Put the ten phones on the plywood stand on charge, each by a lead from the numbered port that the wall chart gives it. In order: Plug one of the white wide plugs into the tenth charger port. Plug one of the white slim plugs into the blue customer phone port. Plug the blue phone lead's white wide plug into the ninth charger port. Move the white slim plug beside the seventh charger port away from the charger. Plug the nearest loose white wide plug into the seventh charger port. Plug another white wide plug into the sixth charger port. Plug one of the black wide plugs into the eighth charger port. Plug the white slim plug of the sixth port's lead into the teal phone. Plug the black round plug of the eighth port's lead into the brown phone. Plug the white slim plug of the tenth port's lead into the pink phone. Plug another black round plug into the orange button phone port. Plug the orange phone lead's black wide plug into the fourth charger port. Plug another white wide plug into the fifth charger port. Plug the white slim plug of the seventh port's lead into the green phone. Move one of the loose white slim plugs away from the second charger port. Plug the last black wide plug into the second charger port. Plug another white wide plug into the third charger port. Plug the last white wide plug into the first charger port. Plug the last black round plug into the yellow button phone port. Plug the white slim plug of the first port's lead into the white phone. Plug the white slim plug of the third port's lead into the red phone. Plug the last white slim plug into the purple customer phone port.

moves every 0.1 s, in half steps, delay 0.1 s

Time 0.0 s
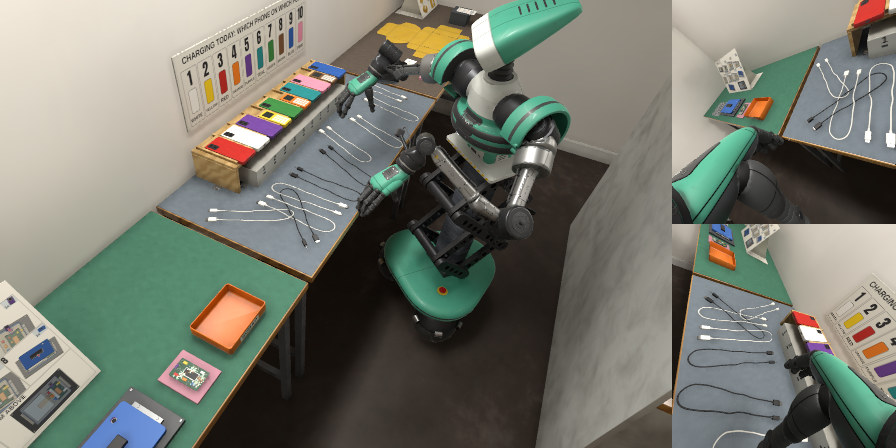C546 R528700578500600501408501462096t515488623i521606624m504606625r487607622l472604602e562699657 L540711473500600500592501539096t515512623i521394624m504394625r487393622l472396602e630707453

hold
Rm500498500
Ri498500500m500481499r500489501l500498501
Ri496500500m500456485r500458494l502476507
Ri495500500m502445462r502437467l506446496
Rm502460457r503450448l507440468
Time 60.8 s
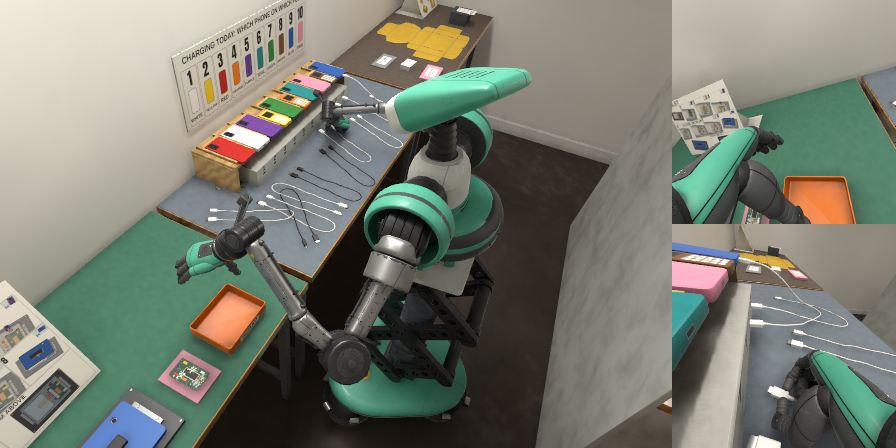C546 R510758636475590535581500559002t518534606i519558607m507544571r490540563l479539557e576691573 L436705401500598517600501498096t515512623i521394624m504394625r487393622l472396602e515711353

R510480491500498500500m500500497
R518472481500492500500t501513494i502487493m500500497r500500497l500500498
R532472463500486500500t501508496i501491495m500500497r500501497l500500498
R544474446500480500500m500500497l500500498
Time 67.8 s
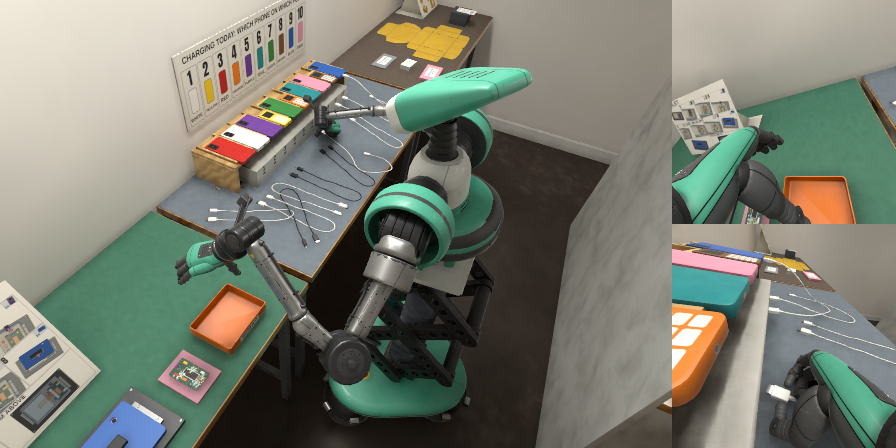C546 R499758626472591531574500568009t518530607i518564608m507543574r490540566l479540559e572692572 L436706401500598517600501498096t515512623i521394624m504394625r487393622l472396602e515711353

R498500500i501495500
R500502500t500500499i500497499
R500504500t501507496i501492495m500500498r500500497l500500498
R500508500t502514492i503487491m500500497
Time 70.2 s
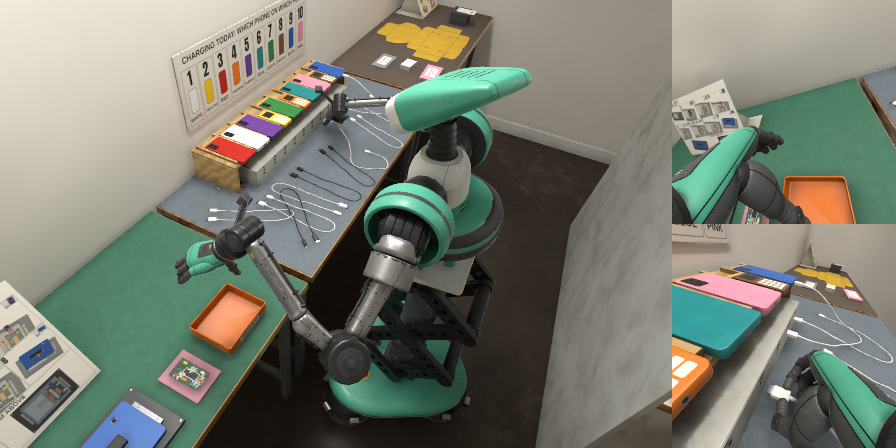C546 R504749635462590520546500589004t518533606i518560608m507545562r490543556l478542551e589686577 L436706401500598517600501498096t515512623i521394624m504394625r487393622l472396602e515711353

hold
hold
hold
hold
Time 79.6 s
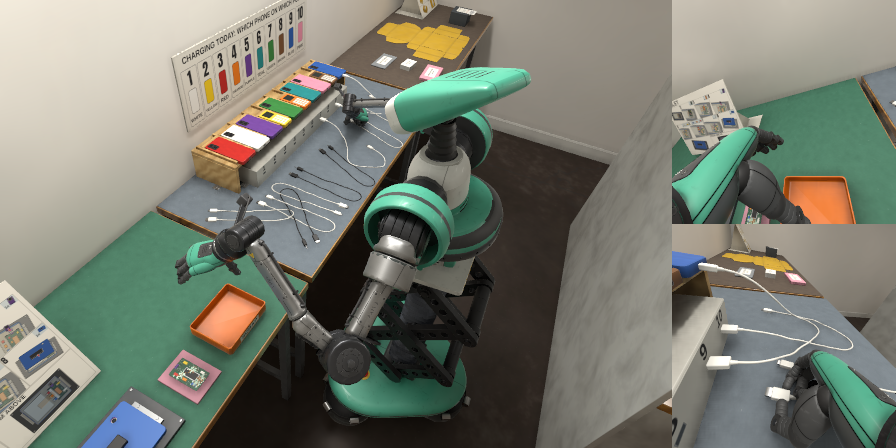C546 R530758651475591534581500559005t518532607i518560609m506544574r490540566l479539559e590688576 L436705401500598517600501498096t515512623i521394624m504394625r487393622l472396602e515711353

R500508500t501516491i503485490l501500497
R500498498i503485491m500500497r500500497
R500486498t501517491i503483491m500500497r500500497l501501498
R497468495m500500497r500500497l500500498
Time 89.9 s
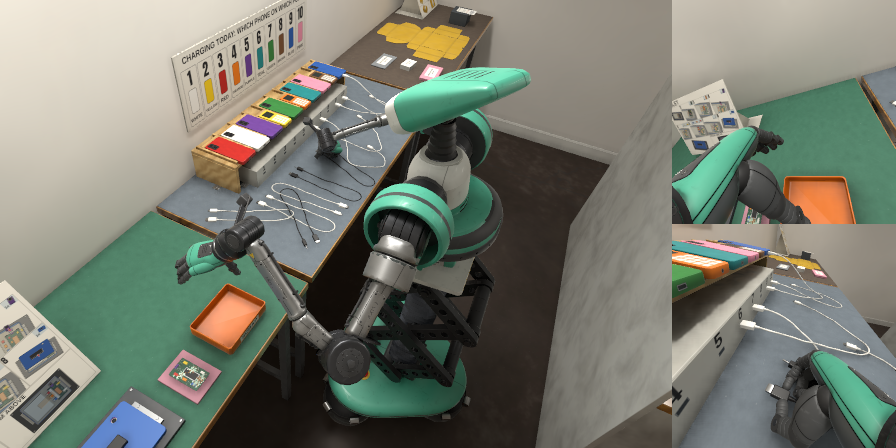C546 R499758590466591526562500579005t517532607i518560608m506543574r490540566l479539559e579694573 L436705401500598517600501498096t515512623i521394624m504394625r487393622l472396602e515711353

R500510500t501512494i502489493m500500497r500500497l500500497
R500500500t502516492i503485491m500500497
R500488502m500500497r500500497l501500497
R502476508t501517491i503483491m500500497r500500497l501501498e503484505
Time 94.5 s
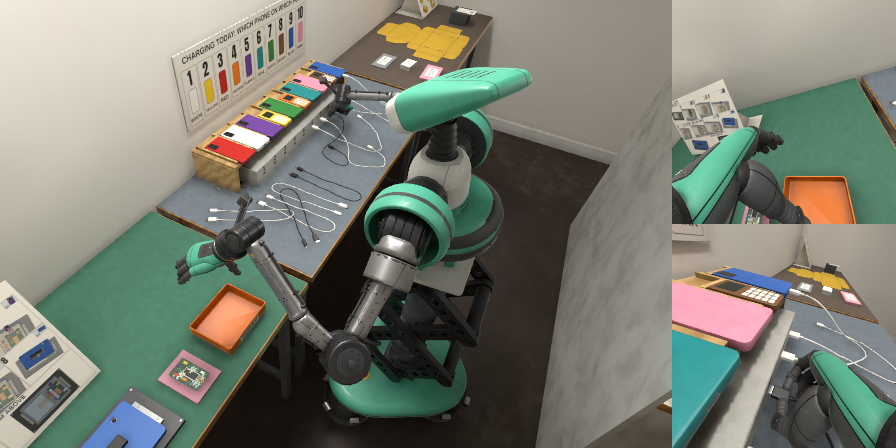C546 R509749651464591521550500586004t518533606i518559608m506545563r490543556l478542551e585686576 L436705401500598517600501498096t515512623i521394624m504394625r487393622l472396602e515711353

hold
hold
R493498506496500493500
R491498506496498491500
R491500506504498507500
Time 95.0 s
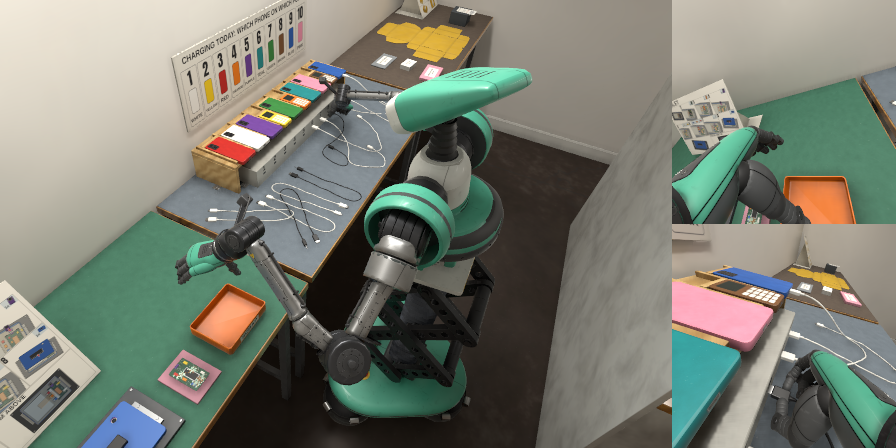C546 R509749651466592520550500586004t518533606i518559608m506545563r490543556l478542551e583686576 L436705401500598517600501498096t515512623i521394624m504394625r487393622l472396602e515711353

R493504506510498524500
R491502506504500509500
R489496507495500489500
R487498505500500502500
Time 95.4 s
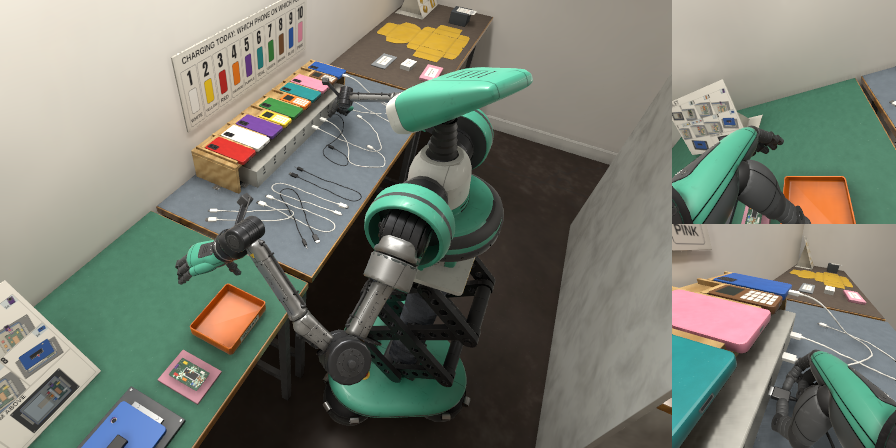C546 R508749652460589523549500587004t517533606i518559608m506545563r490543556l478542551e586686576 L437705401500598517600501498096t515512623i521394624m504394625r487393622l472396602e515711353

R486502503510500524500
R488504503506500517500
R491500504500500500500
R489496505
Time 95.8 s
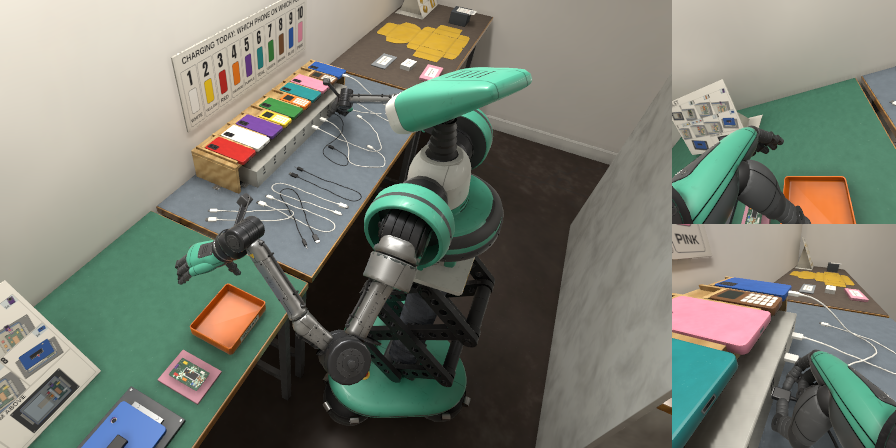C546 R507749652455585525549501587005t517533606i518559608m506545563r490543556l478542551e587687576 L436705401500598517600501498096t515512623i521394624m504394625r487393622l472396602e515711353

R487498505500500502500
hold
hold
hold
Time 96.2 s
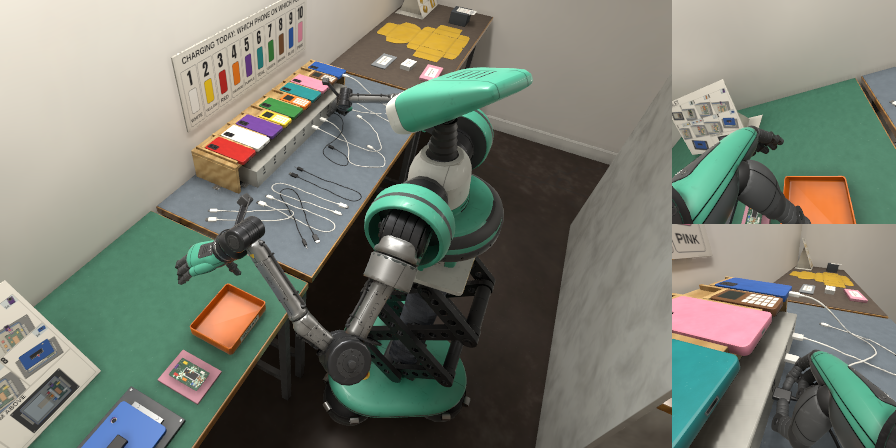C546 R507749653455586525550500587005t517533606i518559608m506545563r490543556l478542551e586687576 L436705401500598517600501498096t515512623i521394624m504394625r487393622l472396602e515711353

R494500501t502509496i502491495
R496500501t501500500i500499500
R498500500t500499500i500501500
R500500500t500498500i500502500
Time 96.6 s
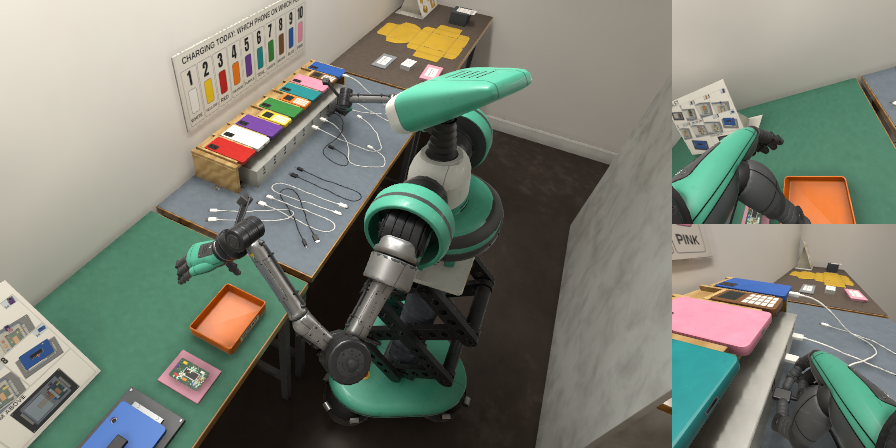C546 R507749653455586525550500587005t517533606i518560608m506545563r490543556l478542551e587687576 L436705401500598517600501498096t515512623i521394624m504394625r487393622l472396602e515711353

R502500500t500497500i500502500
R502498500t500497500i500503500
R505490497t500496500i499504500
R509480496500502498500t500498500m500499505r500499504l500499501
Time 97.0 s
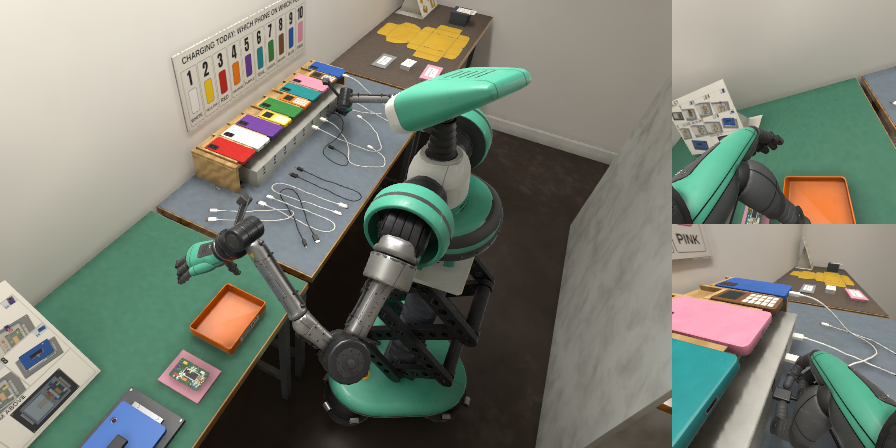C546 R507749652455586525549501587010t517529606i518563608m506545563r490543556l478542551e587687576 L436706401500598517600500498096t515512623i521394624m504394625r487393622l472396602e515711353

R520474499500508498500m500499506l501498505
R533476502497514497500m500500506r500497504l500498504
R562488509496522493500m500500506r500499505l501499506
R589500517494530491500m500499505r500499505
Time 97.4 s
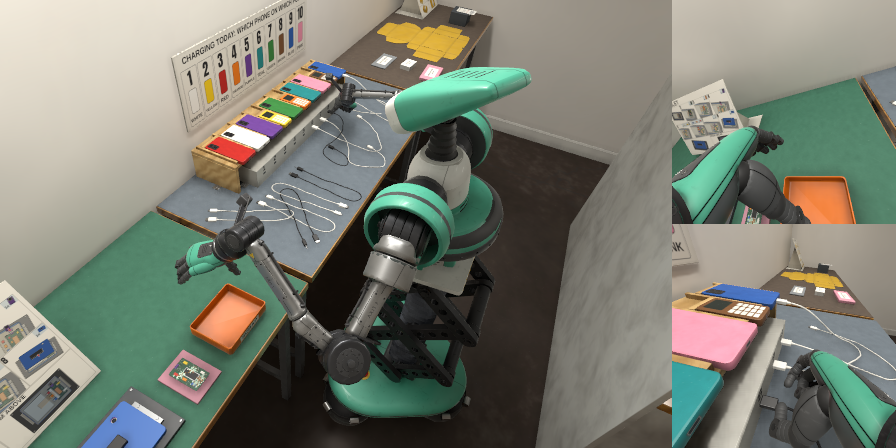C546 R513744652459587527556501583012t517528606i517565608m506545569r490540561l478540555e591685577 L436706401500598517600500498096t515512623i521394624m504394625r487393622l472396602e515711353

R598516521494530491500m500499504r500500504l501499504
R590526521494526493500l500500502e527492500
R562528518497518495500r500500501l500500501
R532522515497510497500
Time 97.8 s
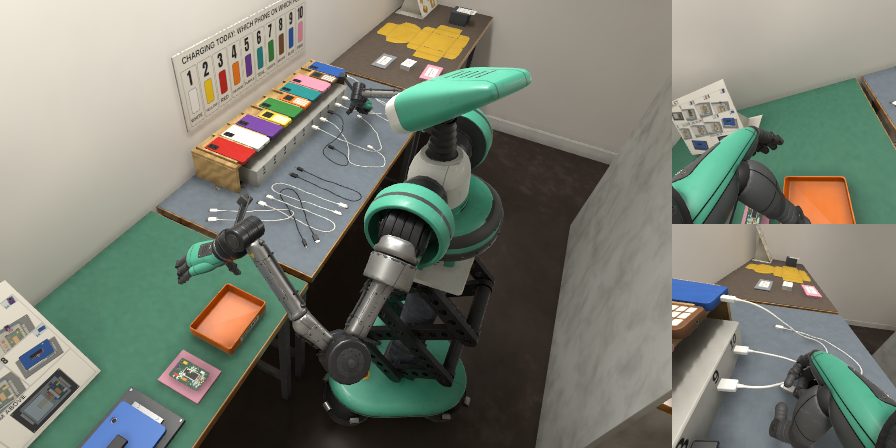C546 R533748657470590531572500570012t517528606i517566608m506544574r490540566l479539559e597683577 L436706401500598517600501498096t515512623i521394624m504394625r487393622l472396602e515711353

R510514506
hold
hold
hold
R506500499t500502500i500498499
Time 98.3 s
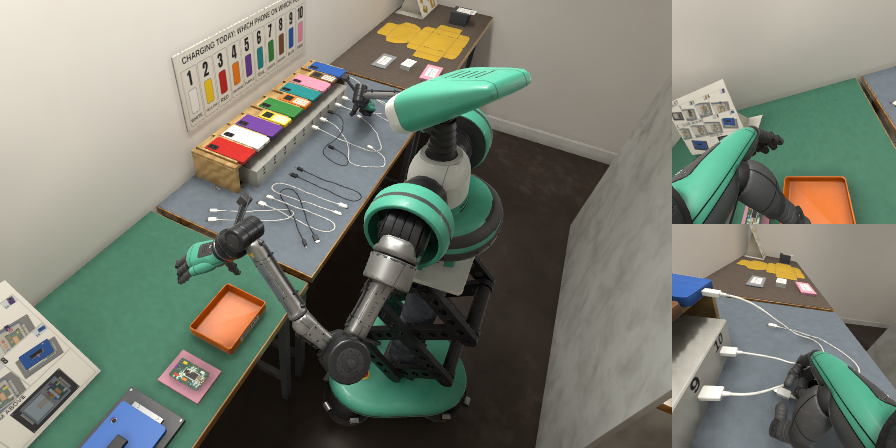C546 R536750658471591531573500568012t517528606i517566608m506544574r490540566l479539560e597684577 L436705401500598517600501498096t515512623i521394624m504394625r487393622l472396602e515711353

R512504497t501504499i501495498m500500498r500500498l500500498
R523508492500502500500t500501500i500498499m499500500r500500501l501500500
R530512488i500501500m500500501r500500501
R532514488r500500501l500500501
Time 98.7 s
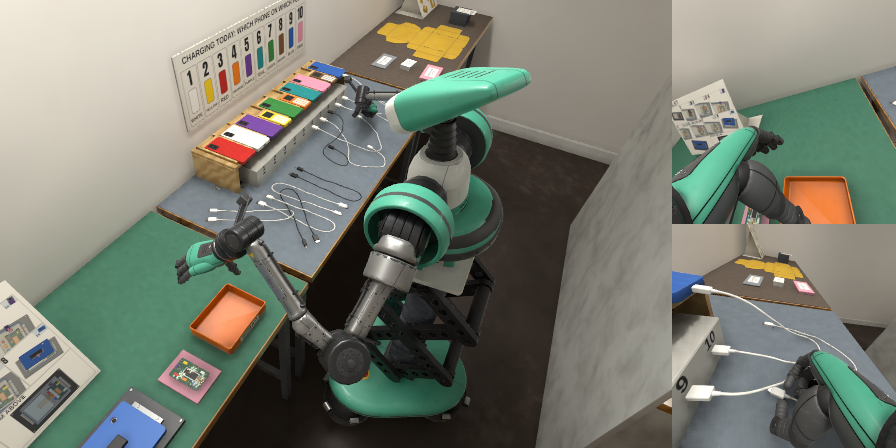C546 R539752657472591531574500567008t517530606i518563607m506543573r490540566l479539559e599684577 L436706401500598517600500498096t515512623i521394624m504394625r487393622l472396602e515711353

R526516489
R517518494
R510520498
R504516501
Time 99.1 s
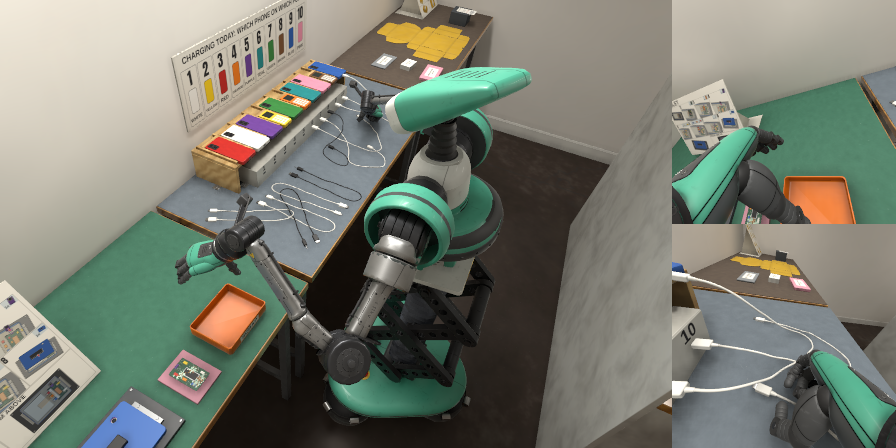C546 R544755655472591531574500567010t517529606i518565607m507544574r490540566l478539560e604683577 L436705401500598517600501498096t515512623i521394624m504394625r487393622l472396602e515711353

R499512502
R495506505
R490502509
R487500514
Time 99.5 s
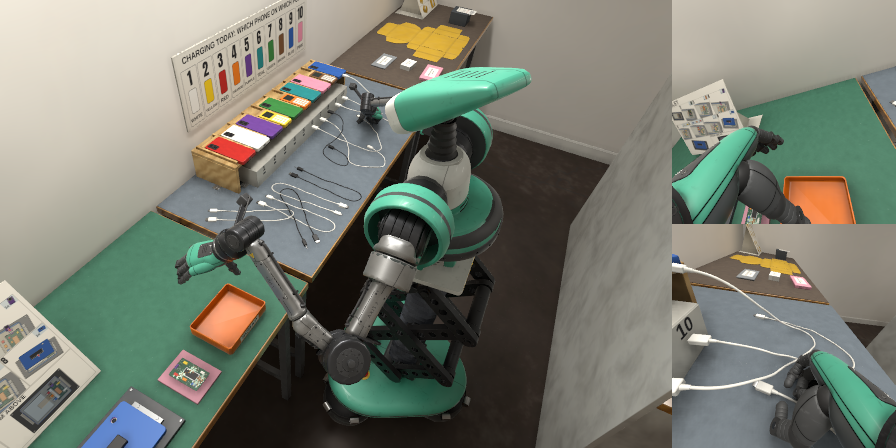C546 R543758656472591531574500567010t517529606i518565607m507544574r490540566l478539560e603684577 L436705401500598517600501498096t515512623i521394624m504394625r487393622l472396602e515711353

R485500516
R485502516
R487502514t501500500
R492502508
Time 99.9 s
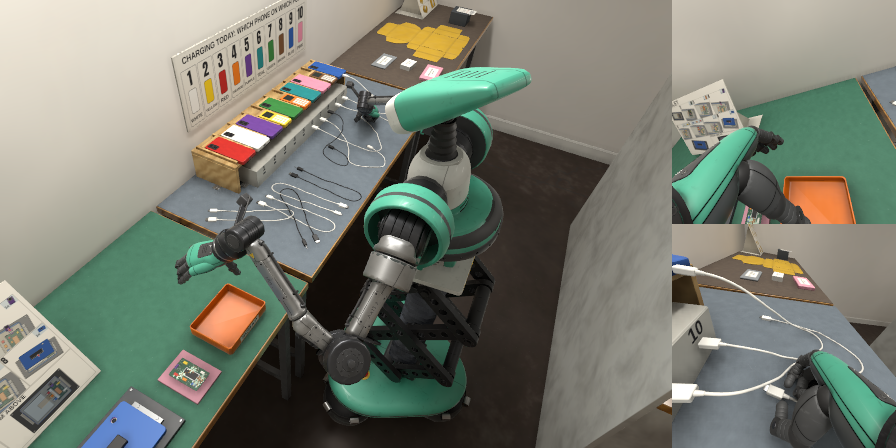C546 R540758659472591531574500567010t517529606i518565607m507544574r490540566l478539560e599686577 L436706401500598517600501498096t515512623i521394624m504394625r487393622l472396602e515711353

R495504505
Rt500500501
Ri500500501
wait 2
R498500500t500505500i501495500
R498498500
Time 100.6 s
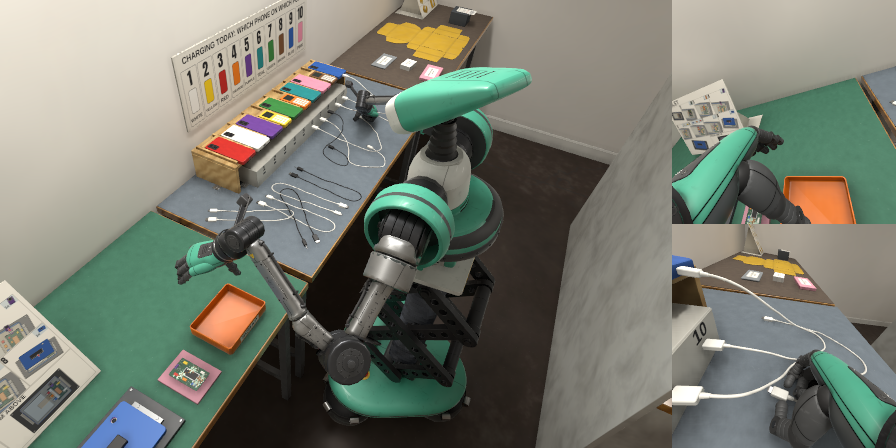C546 R540758660472591531574500567009t518530606i518564608m507544574r490540566l478539560e597686577 L436706401500598517600501498096t515512623i521394624m504394625r487393622l472396602e515711353

Ri500495500
R500500500i500495500
Rt500500499i500497499
R500504500t501508496i502491495m500500497r500500498l501500498
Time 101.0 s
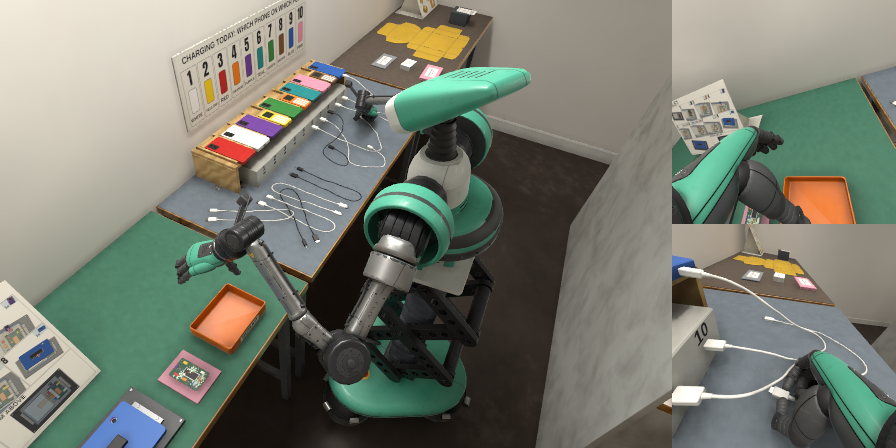C546 R539758660472591531574500567002t518534607i518559608m507544574r490540566l478539560e596686577 L436706401500598517600501498096t515512623i521394624m504394625r487393622l472396602e515711353

R500508500t501515491i503485490r500500497
R500508498t502517491i504483490m500500497r500500497l501500497
R503504495i503483490m500500497r500500497
R508498492m500500497r500500497l501500497
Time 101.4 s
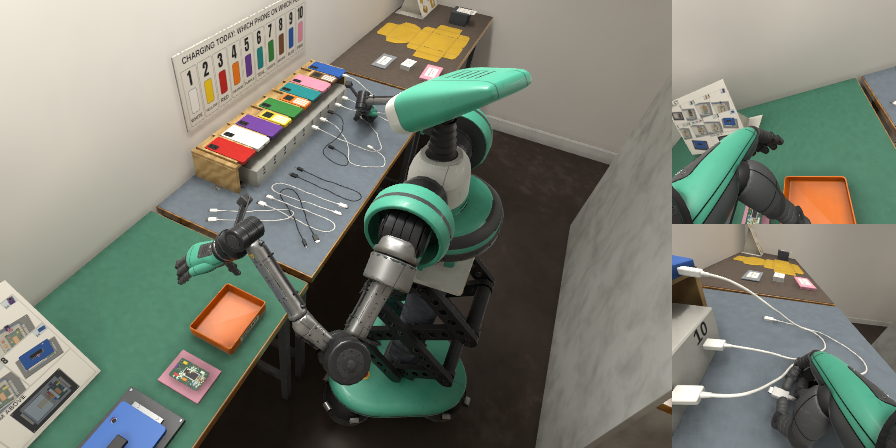C546 R539758660472590532574500567001t518534606i518558608m507544571r490540563l479539557e596687577 L436706401500598517600501498096t515512623i521394624m504394625r487393622l472396602e515711353

R515496486m500500497r500500497
R520496481500502500500t502518490i504483489m500500497r500500497l500500498
R519492479i504482489m500500497r500501497l500500498
R518488481
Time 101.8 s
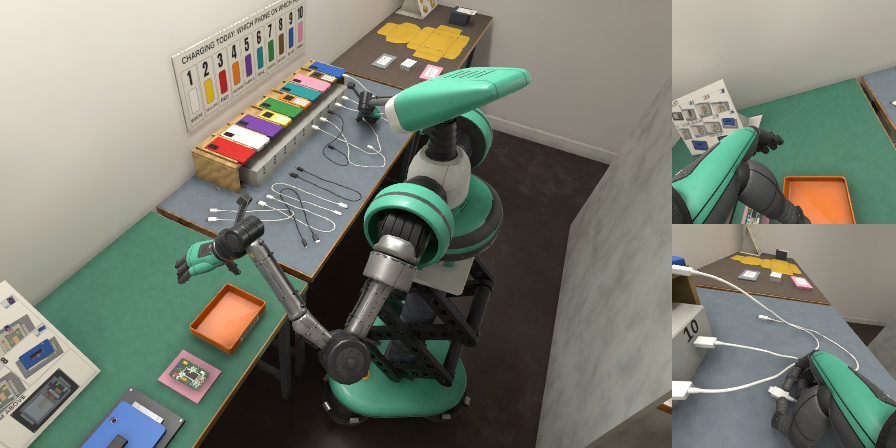C546 R542757656472591532575500567001t518534607i518558608m507544567r490540560l479539554e601685577 L436706401500598517600500498096t515512623i521394624m504394625r487393622l472396602e515711353

R509474485t501518489m500500497r500501498l500501498
R498460490498498500500
R484440492498496500500
R473426490500494500500m500501499r500501499l500501499
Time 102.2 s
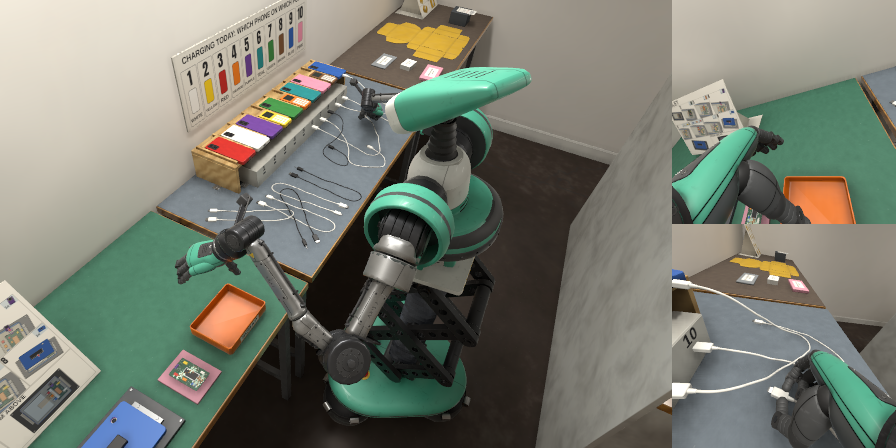C546 R543751653471591531574500567001t518534607i518557609m507544564r490541557l479540552e606682577 L436705401500598517600501498096t515512623i521394624m504394625r487393622l472396602e515711353

R453428485500490500500
R433438478500484500500e477486506
R412450470500478500500r499501499l500501500e468496504
R401456465500476500500e454500505
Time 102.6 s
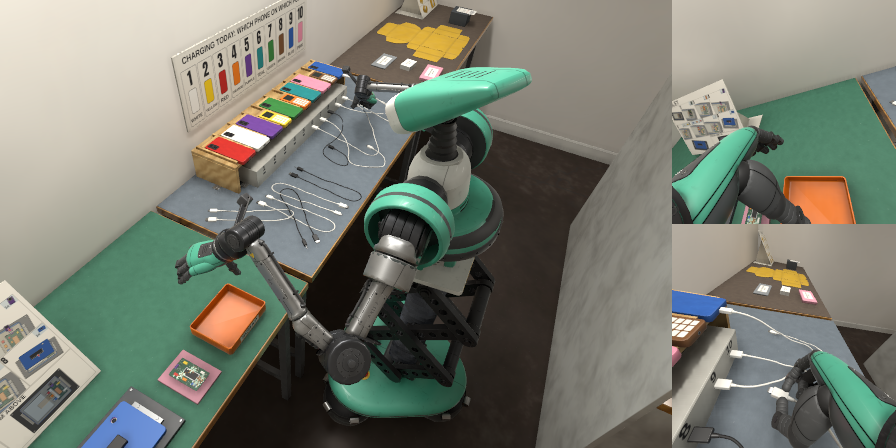C546 R531736650468591528567500574002t518534607i518558609m507545563r490542556l478541551e605679577 L436705401500599517600501498096t515512623i521394624m504394625r487393622l472396602e515711353

R396464462500474500500e451506502
R397462466502474500500e445504501
R409476475500478500500
R424488484500484502500
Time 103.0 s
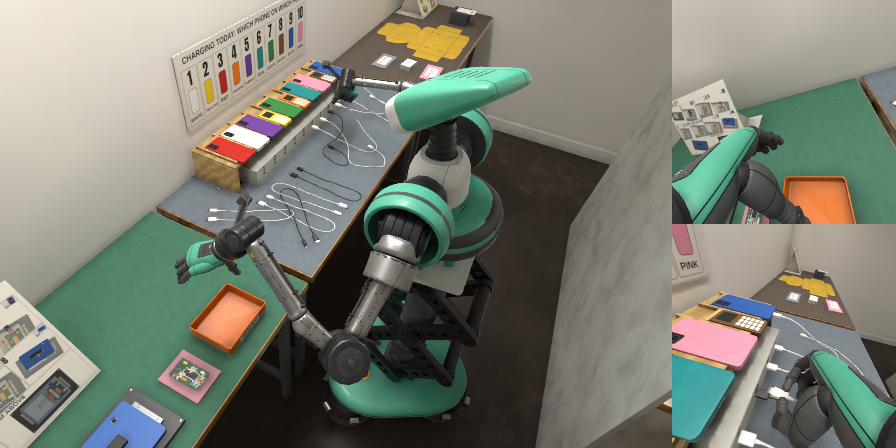C546 R509728642464591522552500585002t518534607i518558609m507545563r490542556l478542551e594679578 L436706401500599517600501498096t515512623i521394624m504394625r487393622l472396602e515711353

R449500492500490502500
R472506497
R490504500
hold
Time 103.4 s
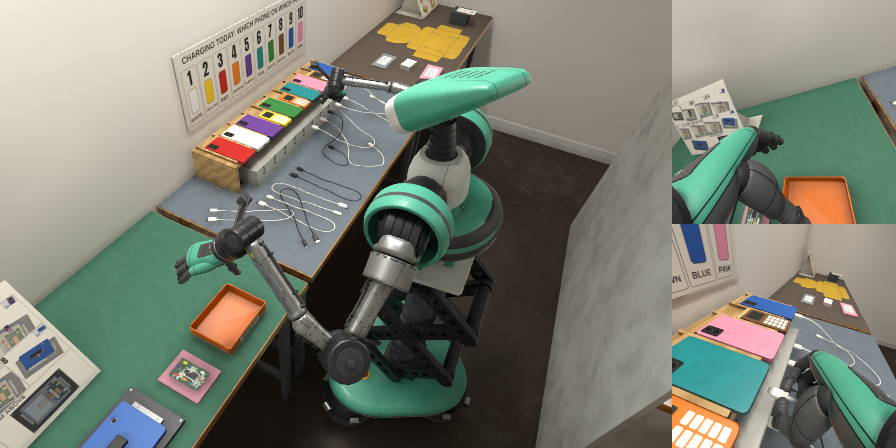C546 R499728640463591520547500588002t518534607i518558609m507545563r490542556l478542551e585681577 L436706401500598517600501498096t515512623i521394624m504394625r487393622l472396602e515711353

hold
R500500500500498500500
hold
hold
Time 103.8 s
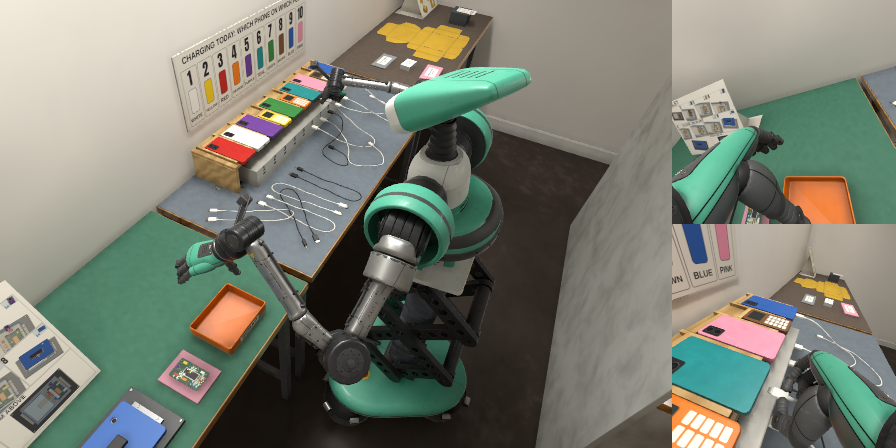C546 R499728641462591520546500589002t518534607i518558609m507545563r490542556l478542551e585681577 L436705401500598517600501498096t515512623i521394624m504394625r487393622l472396602e515711353

hold
R498498500504500499500
R494496501506498499500
R492498502506498499500
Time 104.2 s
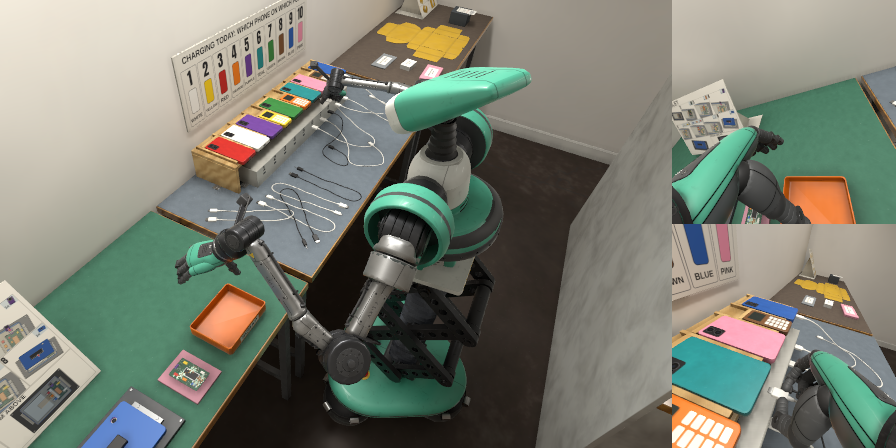C546 R499728641463590521546499589002t518534607i518558609m507545563r490542556l478542551e585681577 L436705401500598517600501498096t515512623i521394624m504394625r487393622l472396602e515711353

R493498504
R493500504
R493498504
R495500503
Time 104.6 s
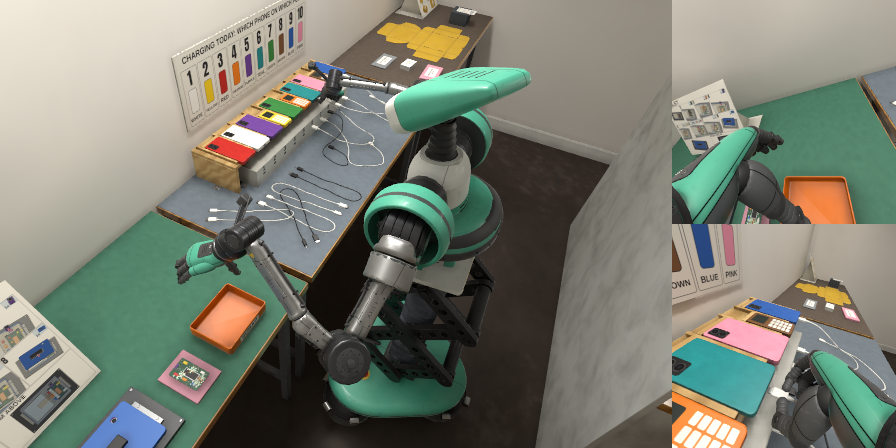C546 R497728641463590522545497589002t518534607i518558609m507545563r490542556l478542551e583681577 L436706401500598517600501498096t515512623i521394624m504394625r487393622l472396602e515711353

R497502503
R496502501500502500500
R492500502500504500500
R490498502500506500500
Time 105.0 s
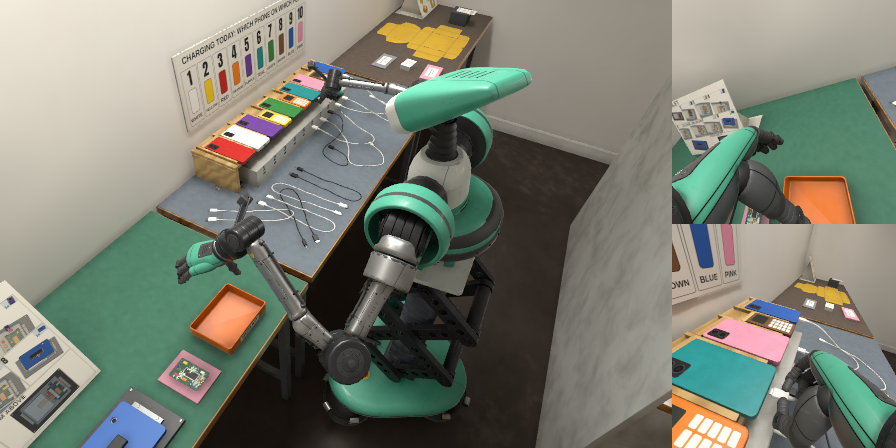C546 R497728642463590523546497588002t517534607i518558609m507545563r490542556l478542551e582682577 L436705401500598517600501498096t515512623i521394624m504394625r487393622l472396602e515711353

R490498500500506500500
R490500500
Rt505517490i504482487r500501500
hold
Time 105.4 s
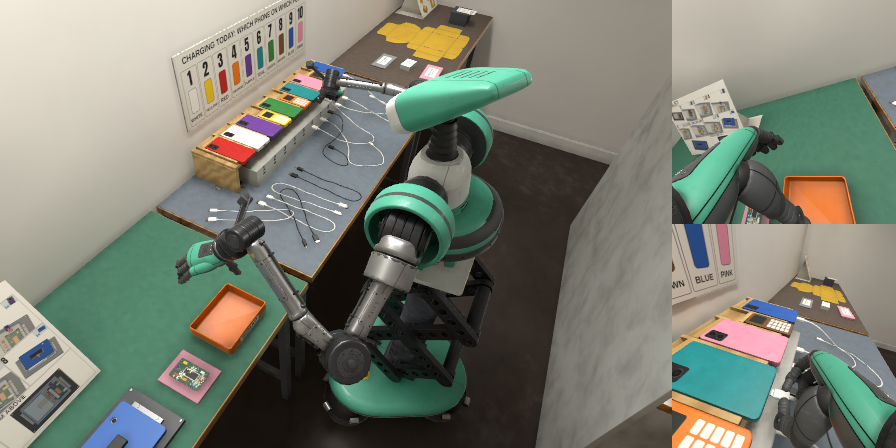C546 R496728642464590524549497587001t515535606i518558609m507545563r490542556l478542551e580682576 L436705401500598517600501498096t515512623i521394624m504394625r487393622l472396602e515711353

hold
hold
R488496503495504489500
R486494503491508482500
R485498499497508497500
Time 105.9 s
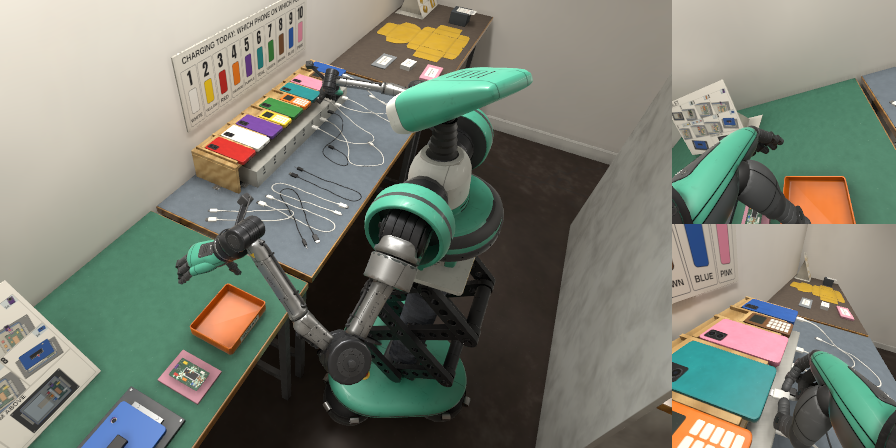C546 R496728642467592523550496586001t516535606i519558609m507545563r490543556l478542551e577682576 L437705401500598517600501498096t515512623i521394624m504394625r487393622l472396602e515711353

R487504499505508511500
R488504503499506496500
R485498506488502478500
R484500504496500491500
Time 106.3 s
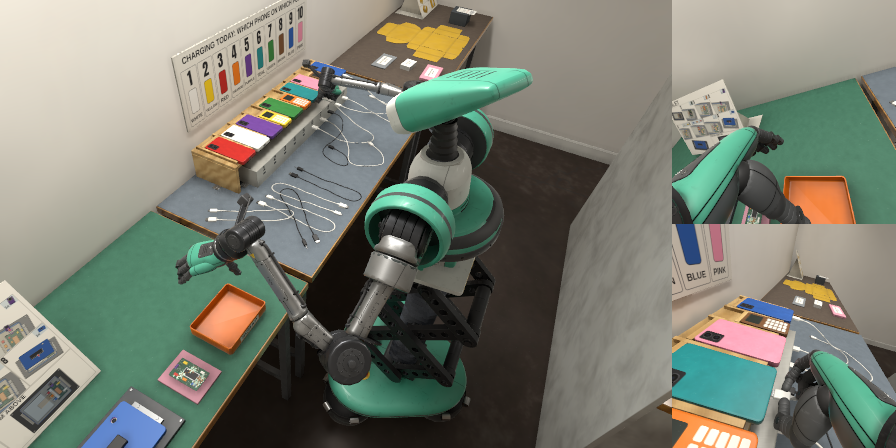C546 R496728642471593524555496583001t515535606i519558609m507545563r490543556l478542551e573682574 L437705401500598517600501498096t515512623i521394624m504394625r487393622l472396602e515711353

R486506503505500511500
R488504503501498506500
R491500504496498491500t507518490
R488498503495500489500
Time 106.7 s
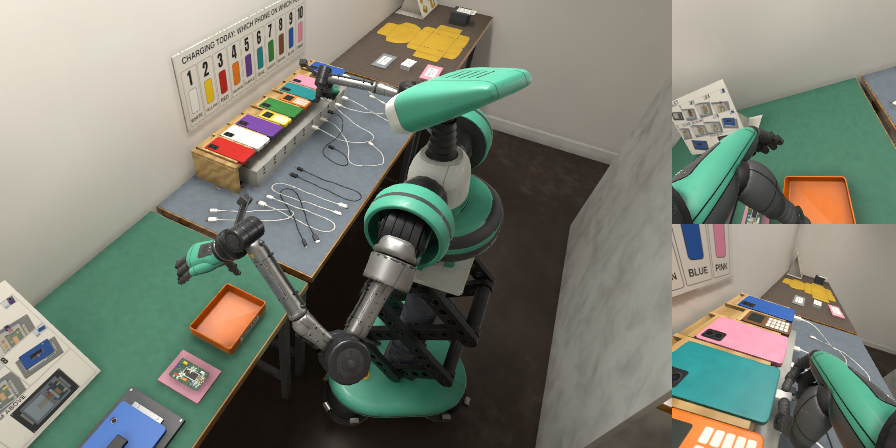C546 R495728643473594522555496583001t516535606i519558609m507545563r490543556l478542551e570682574 L436705401500598517600501498096t515512623i521394624m504394625r487393622l472396602e515711353

hold
hold
hold
R494500501t505514493i502486491
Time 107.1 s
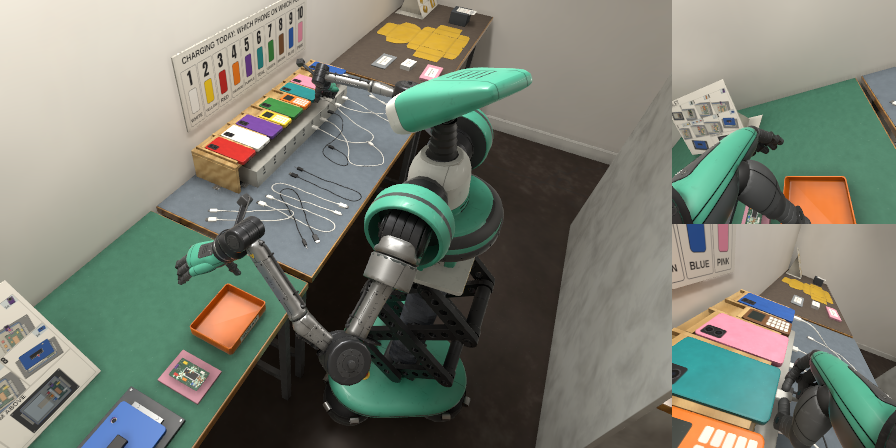C546 R495728643478595520555495583001t516535606i519558609m507545563r490543556l478542551e567681572 L436705401500598517600501498096t515512623i521394624m504394625r487393622l472396602e515711353

R498500500t502505498i501495497
R498500500500500500500t499499500i499501500e502492501
R500500500t499498500i498502500
Rt500497501i499502500
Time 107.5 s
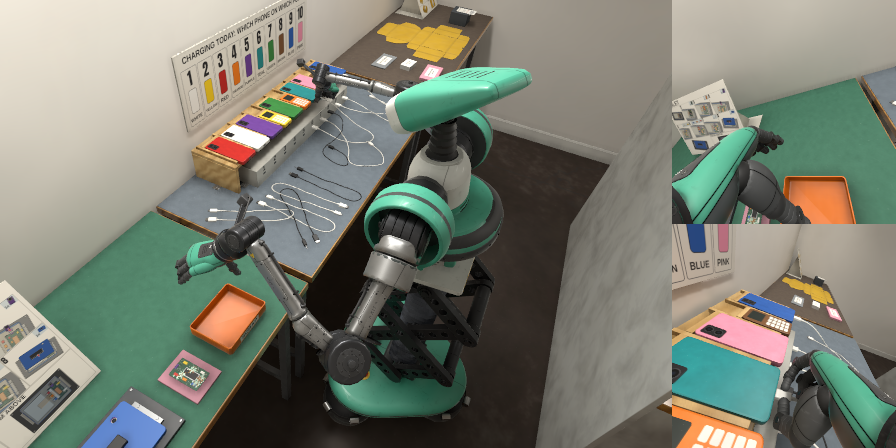C546 R495728643477595520555495583001t516534606i520558609m507545563r490543556l478542551e568681573 L436705401500598517600501498096t515512623i521394624m504394625r487393622l472396602e515711353

R504498499t500497501i499502500
R505490497t500495500i499507499m500500502r500499501l500499501
R509480494t501496500m500499506r500500503l500500503
R513468484m500500506r500498506l500499504
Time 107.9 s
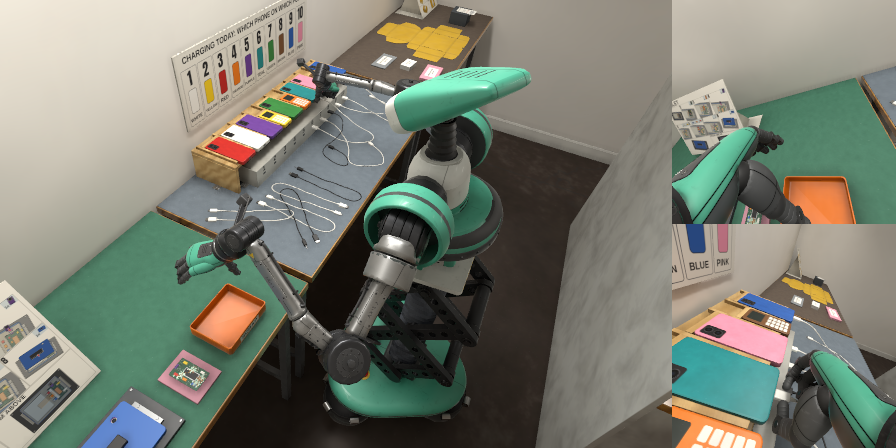C546 R495727642477595520555495583008t515530607i518562609m507545563r490543556l478542551e569680573 L436706401500598517600500498096t515512623i521394624m504394625r487393622l472396602e515711353

R517456471m500500506r500499503l501498506
R522442449500500502500t501500500m500500505r500497504l501498503
R525432428i500499500m500499504r500498503l500500502
R526434415500498502500r500499503l500500502
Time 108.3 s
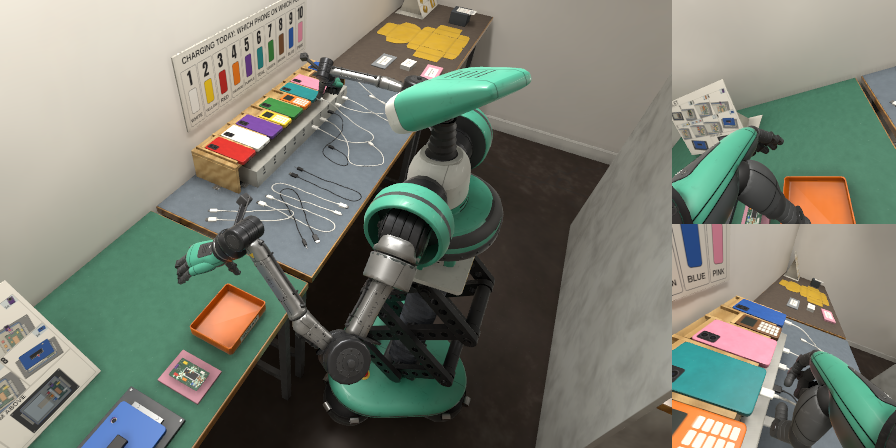C546 R498720638477595521555495583012t516528607i518566608m507544570r490541561l478540557e576678576 L436706401500598517600500498096t515512623i521394624m504394625r487393622l472396602e515711353

R524448407499496502500m500500501r500500502
R520478396499496502500e534492506
R513506387499496504500r500501501e528498503
R511524380499494504500r500501501e519506501
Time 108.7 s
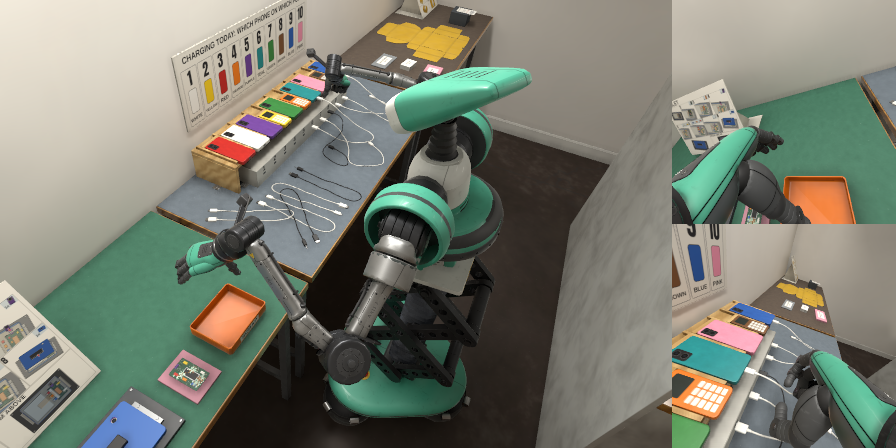C546 R503708616474594521553496584011t517528607i518565608m507543574r490539565l478540559e586675578 L436706401500598517600500498096t515512623i521394624m504394625r487393622l472396602e515711353

R510532376499494504500m500500501e508510500
R510536374498494507500
R507536372498494507500
R505536373500494506500e474516496
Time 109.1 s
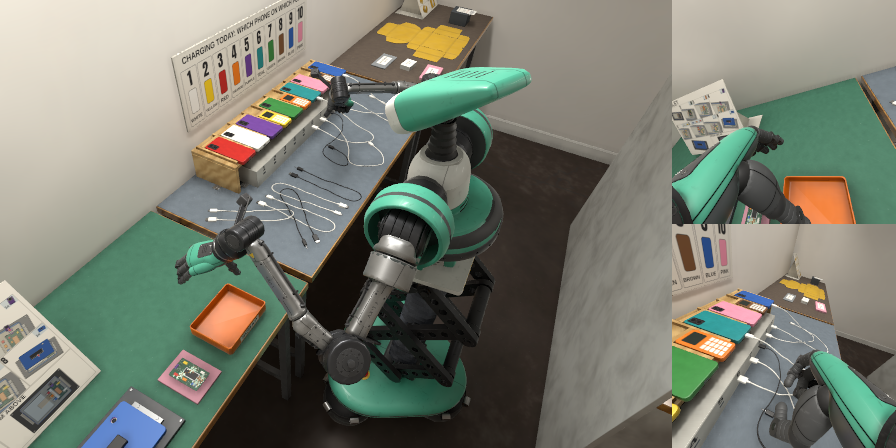C546 R505713590469593521550497587011t517528607i518565608m507544574r490540566l478540559e589677578 L436706401500598517600500498096t515512623i521394624m504394625r487393622l472396602e515711353

R501536378499494504500e458492496
R482534395499496504500e438480493
R463530417499496504500e426486485
R453522444e432496482
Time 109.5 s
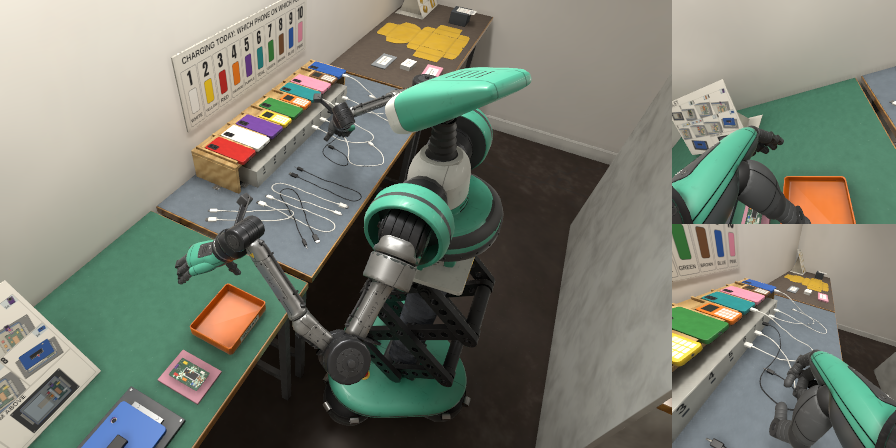C546 R505720567464591520547499588011t517528607i518565608m507544575r490540566l478540559e581677577 L436706401500599517600501498096t515512623i521394624m504394625r487393622l472396602e515711353

R459514469
R476508487
hold
hold
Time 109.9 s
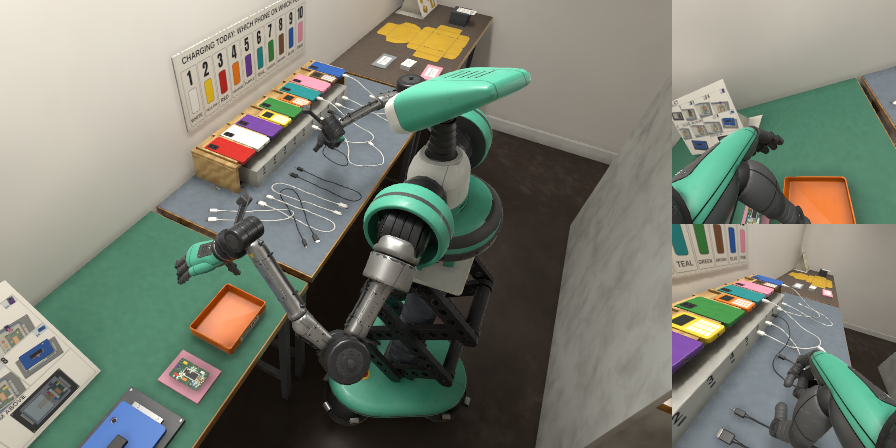C546 R496724557463591520546499589011t517528607i518565608m507544575r490540566l478540559e569677574 L436706401500599517600500498096t515512623i521394624m504394625r487393622l472396602e515711353

hold
hold
B500493500
B500480499
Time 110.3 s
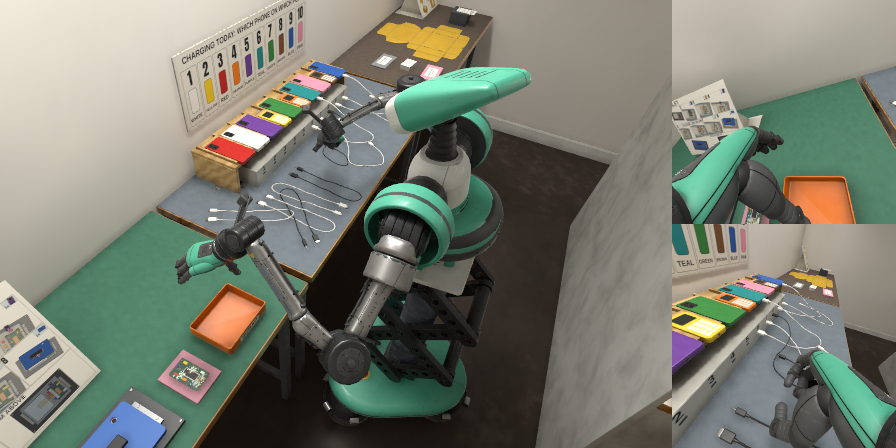C546 R496724557463591519546500589011t517528607i518565608m507544575r490540566l478540559e569677574 L436706401500598517600501498096t515512623i521394624m504394625r487393622l472396602e515711353

B500466499
B501455498
B501448498
B501447498
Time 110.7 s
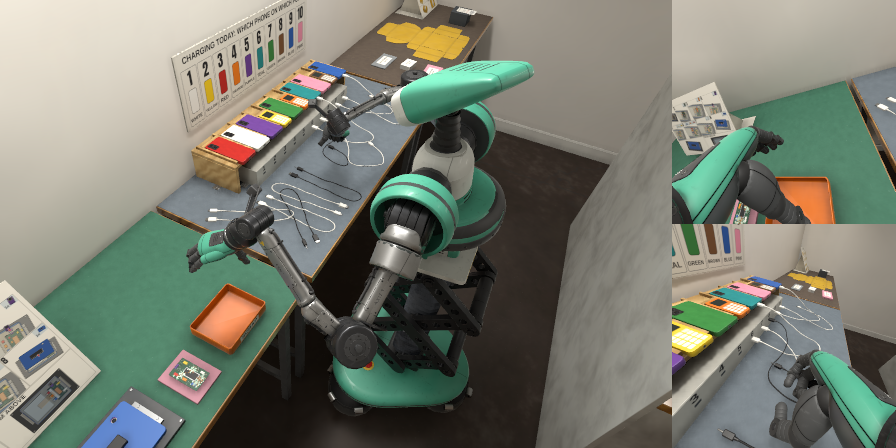C546 R501724566463591520546499589011t517528607i518565608m507544575r490540566l478540559e576677586 L440706410500598518600500498096t515512623i521394624m504394625r487393622l472396602e520711365

B500450498
B500456498
B500467499
B500481499
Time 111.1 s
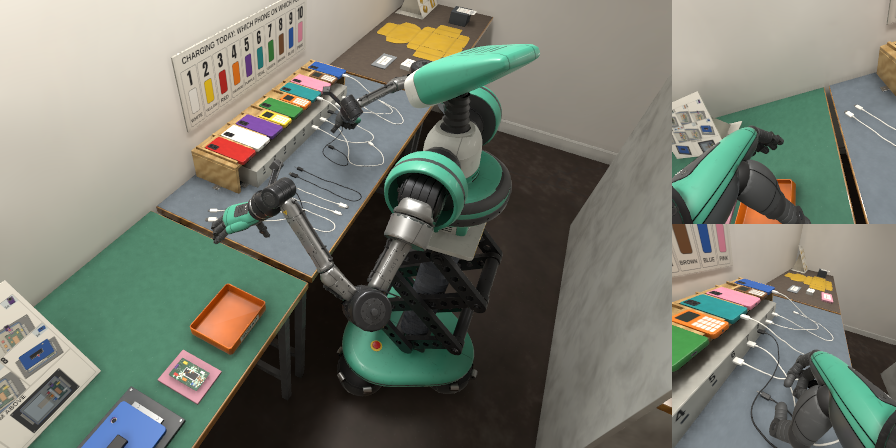C546 R512725589463591520546500589011t517528607i518565608m507544575r490540566l478540559e586677605 L451705434500599517600501497096t515512623i521394624m504394625r487393622l472396602e529711385

hold
hold
hold
hold
